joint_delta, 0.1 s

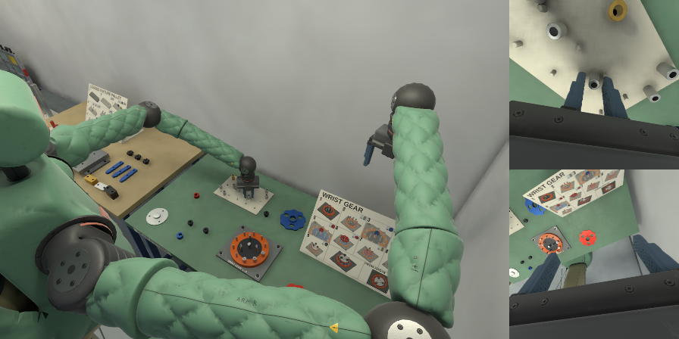R joints 112 63 -97 94 -80 101 -148, 780 -486 609, 0 0 -100, 0 -100 0, 110. L joints 74 31 -108 85 -103 63 -73, 800 127 33, 0 0 -100, 73 -68 0, 26. Torso joints 924. Base. Camera 122 -678 1159, 50 55 -67, 73 -69 -3

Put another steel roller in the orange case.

R500499500499500500500500 L500500500501497499502474 B500500500
